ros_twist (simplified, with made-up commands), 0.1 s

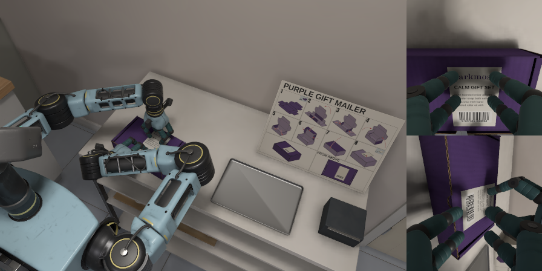R 425 1 114, 78 -9 -62, 62 -8 78, 27, tips 19 -22 131, 19 22 131, -19 21 131, -19 -22 131. L 535 -12 92, 0 0 -100, -13 -99 0, 38, tips 18 27 131, 19 -28 132, -19 -26 131, -19 26 131. Base. Camera -44 -445 1029, 56 24 -80, 44 -90 3

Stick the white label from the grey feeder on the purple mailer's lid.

right_twist: {linear: {x: -0.058, y: 0.004, z: 0.067}, angular: {x: 0.02, y: 0.23, z: 0.02}}
right_gripper: {position: 0.039}
right_thumb: {thumb_x: 0.000, thumb_y: 0.000, thumb_z: 0.000}
right_index: {index_x: 0.000, index_y: 0.000, index_z: 0.000}
right_middle: {middle_x: 0.000, middle_y: 0.000, middle_z: 0.000}
right_ring: {ring_x: 0.000, ring_y: 0.000, ring_z: 0.000}
left_twist: {linear: {x: -0.159, y: 0.018, z: -0.009}, angular: {x: 0.00, y: 0.02, z: 0.00}}
left_gripper: {position: 0.037}
left_thumb: {thumb_x: 0.000, thumb_y: 0.000, thumb_z: 0.000}
left_index: {index_x: 0.000, index_y: 0.000, index_z: 0.000}
left_middle: {middle_x: 0.000, middle_y: 0.000, middle_z: 0.000}
left_ring: {ring_x: 0.000, ring_y: 0.000, ring_z: 0.000}
cmd_vel: {linear: {x: 0.000, y: 0.000}, angular: {z: 0.00}}
